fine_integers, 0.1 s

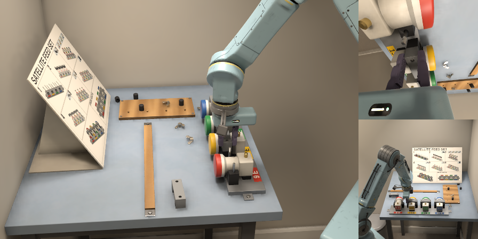R 498 90 76, 0 0 -100, 74 67 0, 23. Base. Camera -3 929 692, 53 -69 -49, -80 -61 -1
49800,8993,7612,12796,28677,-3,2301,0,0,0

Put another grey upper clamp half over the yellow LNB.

49800,8993,7412,12796,28677,-3,3317,-3,7,2
